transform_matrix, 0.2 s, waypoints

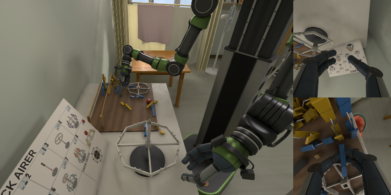R 341 -586 34, 2 -2 -100, -85 -52 0, 7, tips 0 -11 145, 12 13 147, -12 13 147. L 655 198 262, 42 -47 -78, 87 45 20, 28, tips 0 23 145, 12 -22 147, -12 -22 147. Base. Camera 899 302 662, -53 -61 -58, -77 64 3
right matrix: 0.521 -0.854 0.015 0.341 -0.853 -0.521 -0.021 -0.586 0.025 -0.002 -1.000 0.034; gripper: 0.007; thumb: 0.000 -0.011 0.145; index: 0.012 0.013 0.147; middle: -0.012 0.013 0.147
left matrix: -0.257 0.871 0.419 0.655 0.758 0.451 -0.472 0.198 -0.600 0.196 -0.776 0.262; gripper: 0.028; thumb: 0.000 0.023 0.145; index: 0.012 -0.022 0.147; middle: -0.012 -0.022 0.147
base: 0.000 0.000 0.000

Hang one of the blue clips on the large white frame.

right matrix: 0.521 -0.853 0.015 0.341 -0.853 -0.522 -0.020 -0.586 0.024 -0.002 -1.000 0.061; gripper: 0.000; thumb: 0.000 -0.003 0.141; index: 0.012 0.005 0.144; middle: -0.012 0.006 0.144
left matrix: -0.277 0.884 0.377 0.643 0.560 0.467 -0.684 0.171 -0.781 0.021 -0.625 0.271; gripper: 0.029
